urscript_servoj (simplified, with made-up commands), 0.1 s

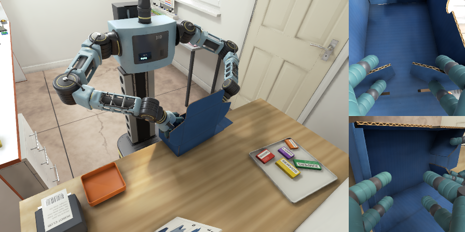R joints 72 47 -83 99 106 -59 -52, 467 -60 883, -5 61 -79, -7 79 61, 38, tips 18 -27 131, 19 28 131, -19 28 131, -19 -27 130. L joints 53 58 -73 103 109 -53 26, 445 113 839, 0 -72 -70, -100 -1 1, 70, tips 19 43 131, 19 -43 131, -19 -36 131, -19 38 130. Torso joints 661. Base. Camera 981 -432 1513, -62 43 -66, 53 85 5
right: servoj([1.2592, 0.8202, -1.4565, 1.7347, 1.8455, -1.0312, -0.9074])
right: rq_move(167)
right: set_thumb([0.018, -0.027, 0.131])
right: set_index([0.019, 0.028, 0.131])
right: set_middle([-0.019, 0.028, 0.131])
right: set_ring([-0.019, -0.027, 0.130])
left: servoj([0.9288, 1.0194, -1.2662, 1.7919, 1.9107, -0.9228, 0.4584])
left: rq_move(94)
left: set_thumb([0.019, 0.043, 0.131])
left: set_index([0.019, -0.043, 0.131])
left: set_middle([-0.019, -0.036, 0.131])
left: set_ring([-0.019, 0.038, 0.130])
set_torso([0.661])
set_base([0.000, 0.000, 0.0000])

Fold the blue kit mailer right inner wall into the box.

right: servoj([1.2408, 0.8176, -1.4607, 1.7239, 1.8403, -1.0180, -0.9240])
right: rq_move(164)
right: set_thumb([0.018, -0.028, 0.131])
right: set_ring([-0.019, -0.028, 0.131])
left: servoj([0.9232, 1.0168, -1.2662, 1.7858, 1.9130, -0.9175, 0.4470])
left: rq_move(101)
left: set_index([0.019, -0.042, 0.131])
left: set_middle([-0.019, -0.042, 0.131])
left: set_ring([-0.019, 0.042, 0.131])
set_base([0.000, 0.000, 0.0002])
